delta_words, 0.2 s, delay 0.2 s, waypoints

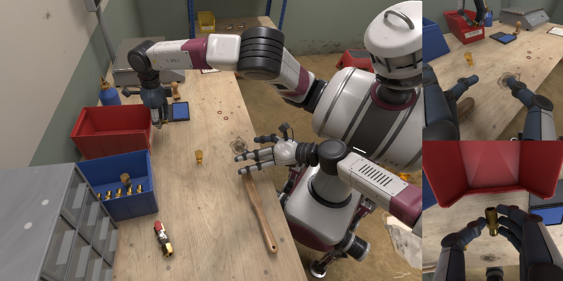R -183 563 629, 0 100 0, -6 0 100, 19, tips 0 -20 144, 23 15 146, 0 18 146, -23 16 146. L 128 576 521, -77 38 51, 58 8 81, 50, tips 0 34 144, 23 -101 131, 0 -33 147, -23 -101 131. Camera 1575, -1 73 69, 100 1 0

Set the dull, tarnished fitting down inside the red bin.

R left 58 down 6 away 4 cw 4 close 14t500509497i500496499m500493498r500498499 L left 1 away 1 tipaway 0 open 1t500500500i500498498m500499500r500499499
